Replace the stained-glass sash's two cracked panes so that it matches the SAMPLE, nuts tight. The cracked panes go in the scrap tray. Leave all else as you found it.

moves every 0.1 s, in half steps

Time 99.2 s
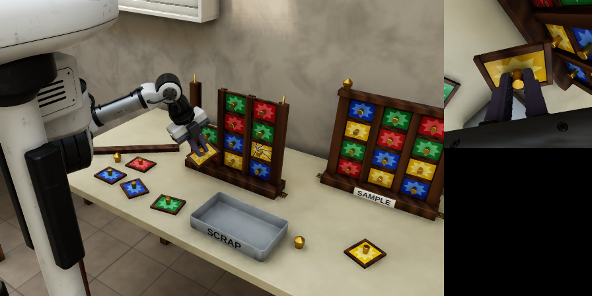C529 R490645498536593511575464556014e387619466

R501578469444456517500e539522511
R501580474454462518500
R500578482466470517500
R499564489481482510500
R500546497495494503500
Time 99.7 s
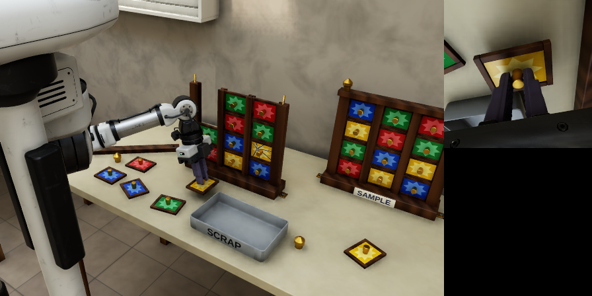C529 R490666492523596484555501584014e395626467

R500532500
R500522500500500500517
R499512501
R499504501
hold
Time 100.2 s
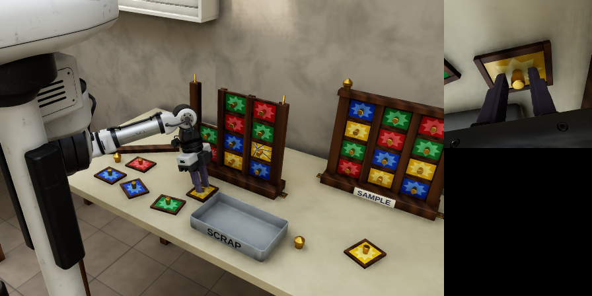C529 R490671492523596484555501584032e395628465

hold
hold
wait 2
R497486503
R495474506503502500500
R492464512514512494500
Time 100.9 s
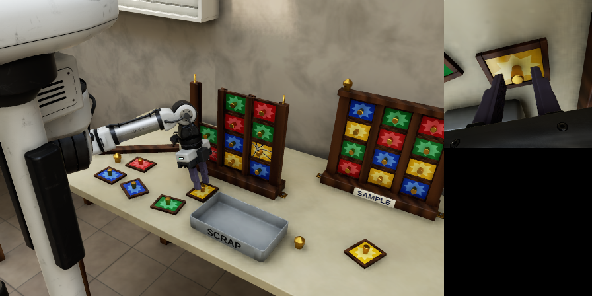C529 R490667493523596486556499583031e395627466

R492460517526524486500e469482496
R495462520540534482500
R497470521553542483500
R500474524560546484500
R500474527562546488500
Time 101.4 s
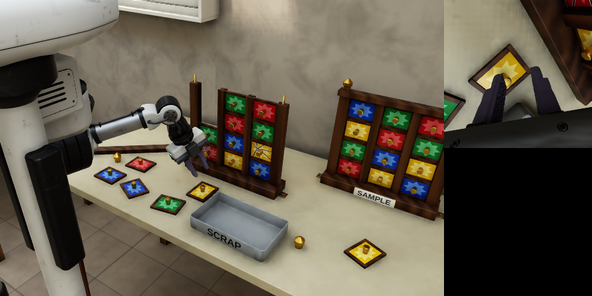C529 R489658499538591517578458547031e384624461

R500474527562542494500
R499474526564540498500
R499474526568538502500
R499472526570536506500
R499470526569532510500
